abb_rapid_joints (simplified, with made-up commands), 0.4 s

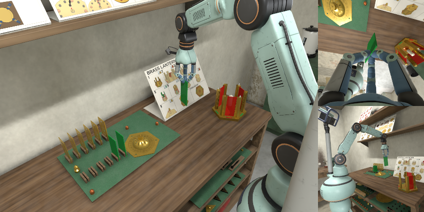R joints 17 25 84 3 66 91, 521 -149 1111, 2 1 -100, -32 -95 -2, 0, tips 0 -8 146, 6 5 145, -5 4 146. Torso joints 312. Base. Camera -53 526 1587, 61 -55 -57, -69 -72 -5
MoveAbsJ [16.7,24.8,84.3,2.6,65.5,90.8], v10, fine, tool0;
g_MoveTo 0.0;
Set_thumb [0.0,-8.4,146.0];
Set_index [5.9,4.5,145.0];
Set_middle [-4.7,4.4,145.9];
Set_torso [312.3];
Set_base [0.0,0.0,0.0];

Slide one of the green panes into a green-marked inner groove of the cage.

MoveAbsJ [27.0,27.9,79.7,3.3,67.4,84.2], v300, fine, tool0;
g_MoveTo 18.3;
Set_thumb [0.0,11.8,132.6];
Set_index [-16.8,-9.5,126.2];
Set_middle [16.3,-10.6,127.8];
Set_base [-0.2,0.2,0.0];
